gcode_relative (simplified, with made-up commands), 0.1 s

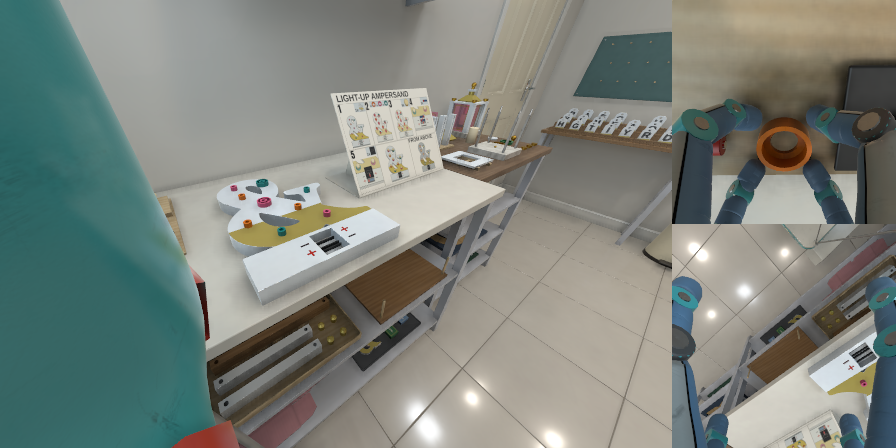R 351 47 383, 0 0 -100, 0 100 0, 126, tips 0 -73 123, 72 0 123, 0 72 123, -72 0 123. L 0 575 19, 0 1 -100, 73 68 1, 44, tips 0 29 124, 28 0 123, 0 -28 123, -29 0 123. Base. Head 52 34. Camera 131 69 318, 51 65 -57, 78 -62 0

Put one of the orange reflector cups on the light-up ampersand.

T2 G91 G1 X0.0 Y0.0 Z0.0 A0.0 B0.0 C0.0 S42.9
T2 M100 (thumb) 0.0 -3.0 -1.1
T2 M100 (index) -2.1 0.0 0.0
T2 M100 (middle) 0.0 2.3 0.0
T2 M100 (ring) 1.7 0.0 0.0
